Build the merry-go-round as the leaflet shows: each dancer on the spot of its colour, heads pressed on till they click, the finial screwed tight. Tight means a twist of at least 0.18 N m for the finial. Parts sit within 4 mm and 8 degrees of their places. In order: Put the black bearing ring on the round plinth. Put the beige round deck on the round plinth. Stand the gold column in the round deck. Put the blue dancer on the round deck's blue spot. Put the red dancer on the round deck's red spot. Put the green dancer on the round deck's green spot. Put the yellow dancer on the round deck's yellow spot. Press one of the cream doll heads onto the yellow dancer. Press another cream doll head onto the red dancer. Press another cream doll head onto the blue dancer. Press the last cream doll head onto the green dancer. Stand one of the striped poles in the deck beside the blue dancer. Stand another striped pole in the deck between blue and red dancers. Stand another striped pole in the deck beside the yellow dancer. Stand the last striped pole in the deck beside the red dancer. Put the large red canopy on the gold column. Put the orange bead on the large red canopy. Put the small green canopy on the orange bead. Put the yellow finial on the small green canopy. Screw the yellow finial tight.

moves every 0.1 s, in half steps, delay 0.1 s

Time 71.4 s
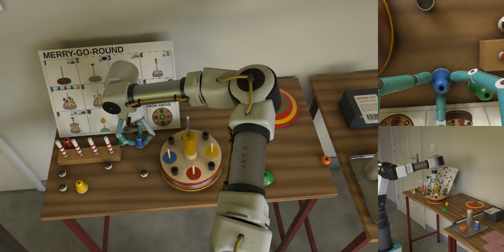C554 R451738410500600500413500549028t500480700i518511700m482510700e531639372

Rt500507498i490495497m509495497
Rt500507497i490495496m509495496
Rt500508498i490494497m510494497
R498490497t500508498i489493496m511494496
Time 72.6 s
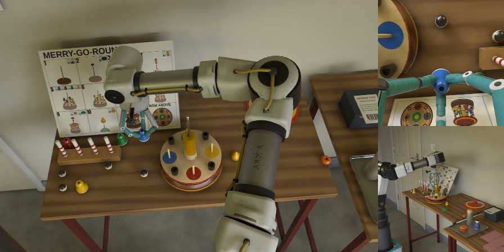C554 R458719404500600501413499549014t500487699i512507699m488507699e541629368

R596432420
R584456427
R563482445
R539498464
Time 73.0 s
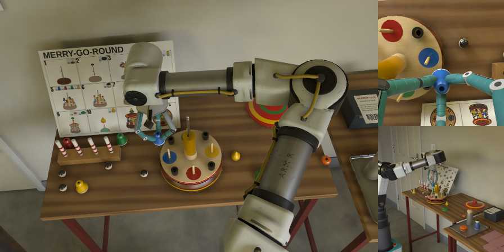C554 R473707392499600501413499549014t500488699i512507699m489507699e558624359

hold
hold
hold
R500498496499500498500
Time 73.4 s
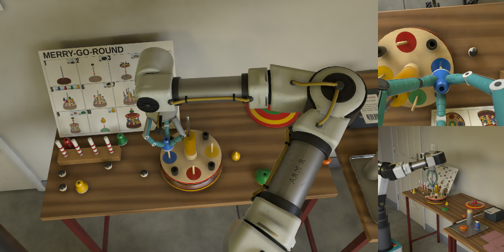C554 R478707388499600500413499549014t500488699i512507699m489507699e563625356

hold
hold
R498500497
R499504498498500501500e505500497
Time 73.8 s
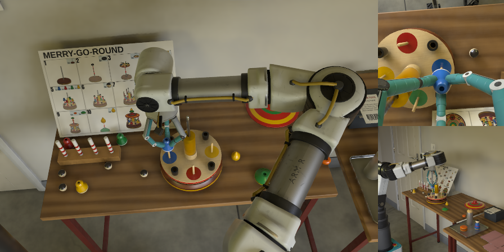C554 R478707388500600500413500549014t500488699i512507699m489507699e563625356

R499510498
R499512498497500502500
R499514498
R499514498
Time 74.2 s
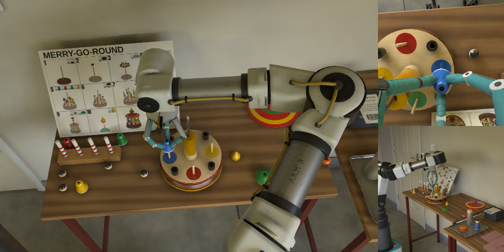C554 R478709388499600498413500549014t500488699i512507699m489507699e563625356

R499512498
R499512498
R498512497
R498514497
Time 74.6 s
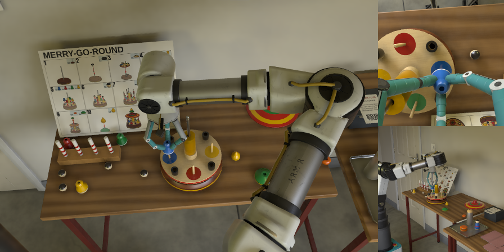C554 R478712388499600498413500549014t500488699i512507699m489507699e563626356

R499514498
R499512498
R499512498
R498512497
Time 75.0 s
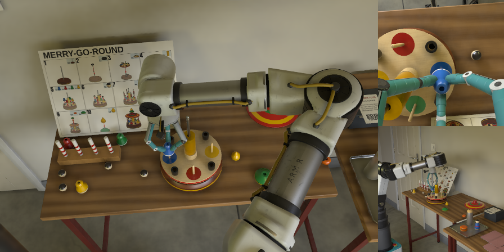C554 R478714388499600498413500549014t500488699i512507699m489507699e563628357

R498514497
R499514498
R499514498
R499512498
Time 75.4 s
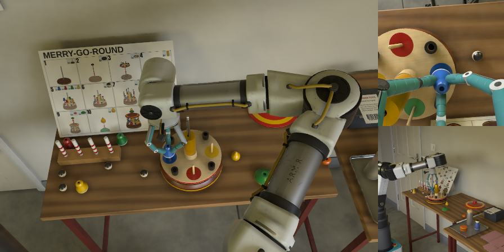C554 R478716388499600498413500549014t500488699i512507699m489507699e563629357

R498512497
R498512497
R498514497
R499514498
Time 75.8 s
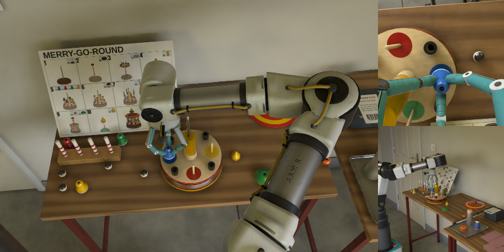C554 R478719388499600498413500549014t500488699i512507699m489507699e563630357

R499514498
R499512498
R498512497
R498512497
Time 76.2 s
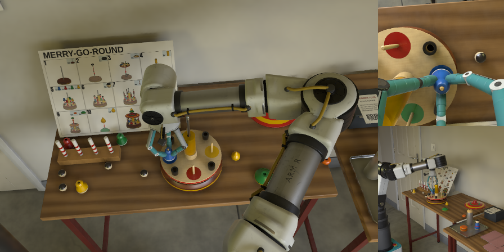C554 R478721388499600498413500549014t500488699i512507699m489507699e563631358

R498510497
hold
hold
hold
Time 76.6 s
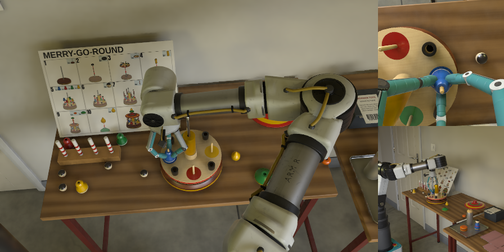C554 R478723387499600498413500549014t500488699i512507699m489507699e563632358

hold
R499498498t500508497i488494496m512495496
Rt500503499i496498499m504498499
Rt500499500i501500500m499500500
R499496498t500499500i501501500m499500500
Rt500498500i501501500m498501500
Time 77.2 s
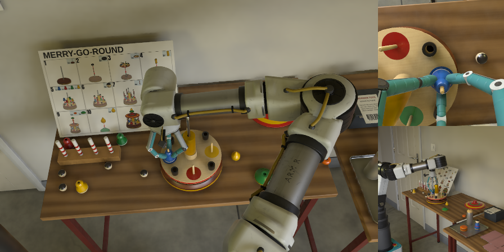C554 R478723387499600498413500549016t500487699i513508700m488508699e563632358

Rt500498500i502501500m498501500
Rt500494500i504503500m495503500
R499494498t500491500i506504500m493504500
R499480498i505503500e504488495
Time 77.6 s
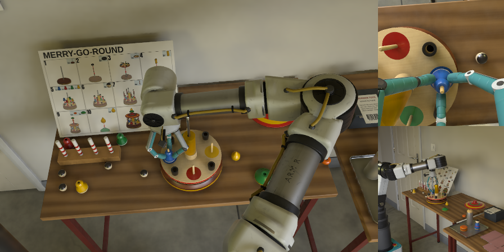C554 R478723388499600498413500549023t500483699i516509700m485509699e563632358

R497460499500498500500e501480494
R487442506500496500500e492474498
R470432516500494500500t500499501e479468504
R441434534502492499500
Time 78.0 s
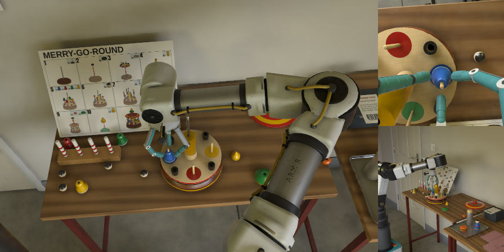C554 R478718388499600498413500549036t500476699i521512700m479512699e563630357

R414444551502490499500m499500500
R389458561502488499500
R374472563500486500500
R365484559500486500500e369500547
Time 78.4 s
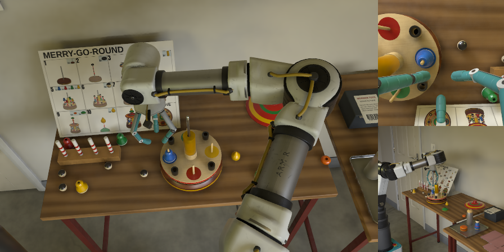C554 R467709395499600498410500544037t500475700i521512700m478512699e552625362

R362496554502488499500e363502540
R359504546503488501500e363510533
R358510540503488501500e360514525
R355516531503486501500
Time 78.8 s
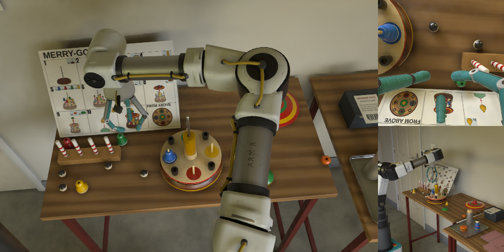C554 R446708405500600498407501538037t500475700i521512700m478512699e530625369

R355522523503486501500
R354528515503486501500
R354534507503488501500e355540493
R356540499503488501500e354544484
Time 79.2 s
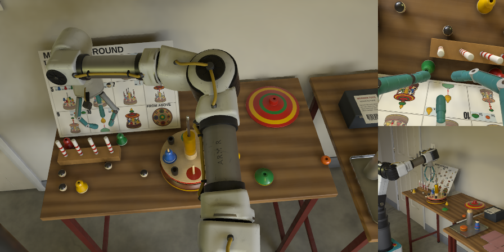C554 R424712410500600498405501531037t500475700i521512700m478512699e506629372

R359546493503488501500e358548475
R368558487503488501500e364558469
R383564485504488502500e377560468
R413564485504490502500
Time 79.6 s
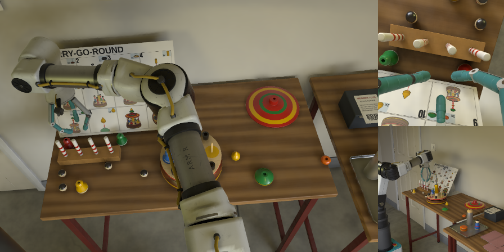C554 R402719410501600498403501524037t500475700i521512700m478512699e483636369

R443554488503492501500
R471536492
hold
hold
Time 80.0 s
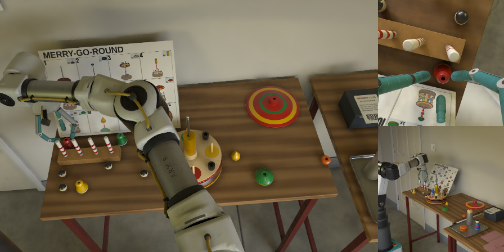C554 R390728409500600499402501520037t500475700i521512700m478512699e471643366

hold
hold
hold
hold
R501510497
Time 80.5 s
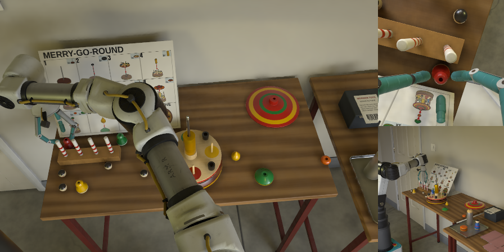C554 R390729409500600500402500519037t500475700i521512700m478512699e471644366

R502520499
R502534499
R500540500
R499536498
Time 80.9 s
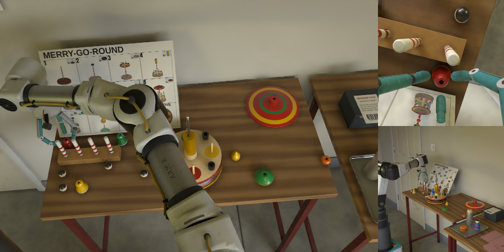C554 R390733409500600500402500520037t500475700i521512700m478512699e471645366

R501528497
R500516496
hold
R499502498
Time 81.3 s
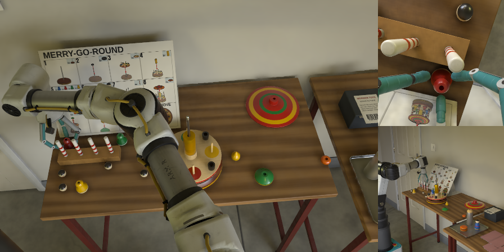C554 R390737409500600500402500519037t500475700i521512700m478512699e470649366

hold
hold
hold
Rt500504500i497498500m502499500
Rt500509500i493495500m507496500
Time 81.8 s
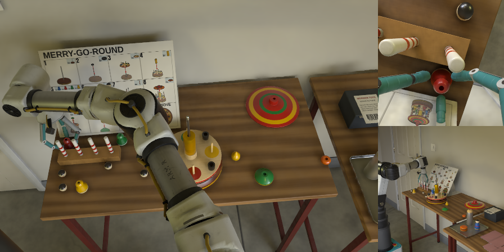C554 R390738409500600500402500520037t500475700i521512700m478512699e470649366

Rt500513500i489494500m510494500
Rt500506500i495497500m510495500
Rt500505500i495498500m504498500
Rt500505498i495497498m503498498
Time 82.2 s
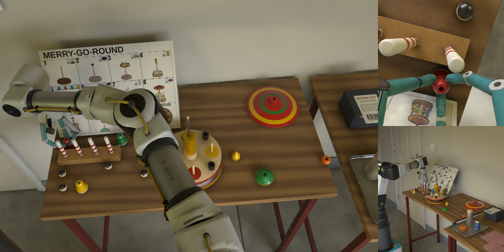C554 R390737409500600500402500519017t500486700i513508700m487508700e470649366

Rt500510496i489494495m509495496
Rt500513495i484490493m515491494
R501496497i484490493m516490493
R500482496
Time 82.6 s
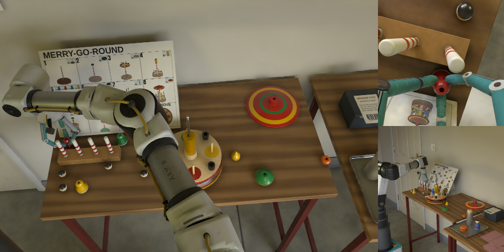C554 R390738409500600500402500519014t500488699i511507699m487508699e470649366

R501464497500496500500e501478497
R506432494501492502500m515491494
R515402493500486500500
R528380488500482500500
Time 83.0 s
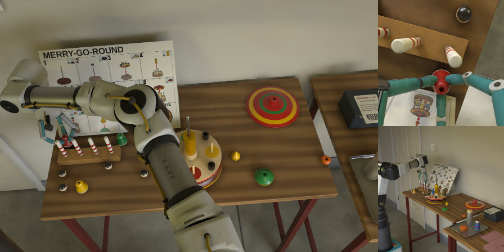C554 R390732409500600500401500517014t500488699i511507699m487508699e471646366

R543368483500480500500e557424512
R564368477500480500500e579418515
R581374471500478500500e594420515
R597386466499478498500e611426512
